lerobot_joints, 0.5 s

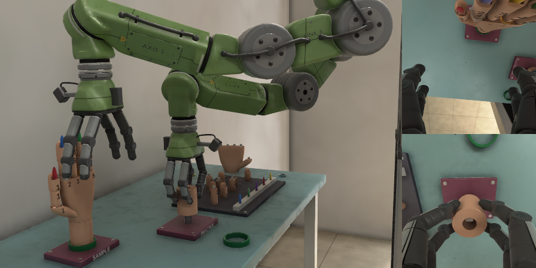R joints -49 9 25 69 134 129 98, 378 148 882, 0 0 -100, 8 100 0, 25, tips 19 -19 146, 18 22 146, -18 22 146, -18 -21 146. L joints 27 -24 90 43 126 140 -171, 436 382 1011, 0 0 -100, 0 -100 0, 126, tips 18 74 147, 18 -74 147, -18 -74 147, -18 74 147. Torso joints 803. Base. Camera -38 1029 1185, 39 -91 -16, -92 -39 -3
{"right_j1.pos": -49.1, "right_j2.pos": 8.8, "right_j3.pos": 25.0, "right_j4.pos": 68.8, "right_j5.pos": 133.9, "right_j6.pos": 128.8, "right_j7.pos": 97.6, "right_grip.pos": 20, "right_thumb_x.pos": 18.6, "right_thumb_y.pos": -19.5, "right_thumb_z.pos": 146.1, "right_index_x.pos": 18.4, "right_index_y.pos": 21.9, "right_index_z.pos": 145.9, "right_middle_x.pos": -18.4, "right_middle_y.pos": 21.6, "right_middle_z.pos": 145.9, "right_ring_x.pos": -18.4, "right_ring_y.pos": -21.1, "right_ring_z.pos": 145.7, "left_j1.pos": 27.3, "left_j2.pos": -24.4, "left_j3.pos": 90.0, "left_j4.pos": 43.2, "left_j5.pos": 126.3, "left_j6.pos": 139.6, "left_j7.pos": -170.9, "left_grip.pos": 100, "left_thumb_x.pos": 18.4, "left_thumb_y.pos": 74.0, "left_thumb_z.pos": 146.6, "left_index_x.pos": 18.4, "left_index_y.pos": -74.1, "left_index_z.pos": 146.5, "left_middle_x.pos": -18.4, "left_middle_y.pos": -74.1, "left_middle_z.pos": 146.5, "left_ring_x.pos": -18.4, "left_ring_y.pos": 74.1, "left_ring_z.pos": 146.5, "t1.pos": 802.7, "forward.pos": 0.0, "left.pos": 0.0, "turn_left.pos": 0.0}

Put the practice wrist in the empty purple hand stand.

{"right_j1.pos": -49.0, "right_j2.pos": 10.2, "right_j3.pos": 20.8, "right_j4.pos": 67.4, "right_j5.pos": 138.2, "right_j6.pos": 121.8, "right_j7.pos": 101.7, "right_grip.pos": 8, "right_thumb_x.pos": 17.4, "right_thumb_y.pos": 2.7, "right_thumb_z.pos": 136.1, "right_index_x.pos": 19.4, "right_index_y.pos": -9.9, "right_index_z.pos": 131.0, "right_middle_x.pos": -17.4, "right_middle_y.pos": -9.5, "right_middle_z.pos": 130.9, "right_ring_x.pos": -17.4, "right_ring_y.pos": 8.9, "right_ring_z.pos": 131.7, "left_j1.pos": 27.3, "left_j2.pos": -24.1, "left_j3.pos": 89.9, "left_j4.pos": 43.0, "left_j5.pos": 126.4, "left_j6.pos": 139.6, "left_j7.pos": -170.9, "left_grip.pos": 100, "left_thumb_x.pos": 18.4, "left_thumb_y.pos": 74.0, "left_thumb_z.pos": 146.6, "left_index_x.pos": 18.4, "left_index_y.pos": -74.1, "left_index_z.pos": 146.5, "left_middle_x.pos": -18.4, "left_middle_y.pos": -74.1, "left_middle_z.pos": 146.5, "left_ring_x.pos": -18.4, "left_ring_y.pos": 74.1, "left_ring_z.pos": 146.5, "t1.pos": 802.7, "forward.pos": 0.1, "left.pos": 0.0, "turn_left.pos": 0.0}
